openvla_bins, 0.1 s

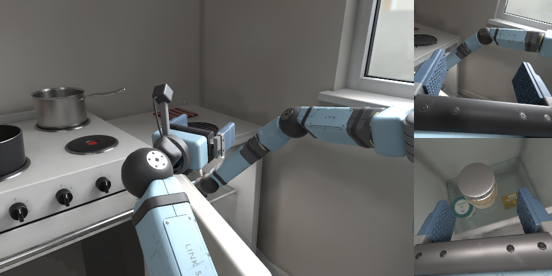R -62 218 1381, -42 26 87, 86 -17 47, 88. L -4 -16 620, 50 -40 77, 87 18 -46, 94. Camera 1285, 1 -94 -35

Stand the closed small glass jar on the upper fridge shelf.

143 133 116 128 136 131 238 128 128 128 128 128 128 255
